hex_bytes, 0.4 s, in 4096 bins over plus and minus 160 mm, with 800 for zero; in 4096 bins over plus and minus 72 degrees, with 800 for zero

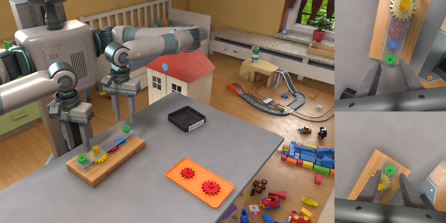R -300 602 699, 0 100 0, -97 0 23, 48. L -168 606 870, 0 100 0, -97 0 25, 48. Base. Camera 738, 0 55 83, 100 1 0

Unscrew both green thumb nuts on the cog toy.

7F88097F3800800800A0A7F88097FE800800800A07800800800
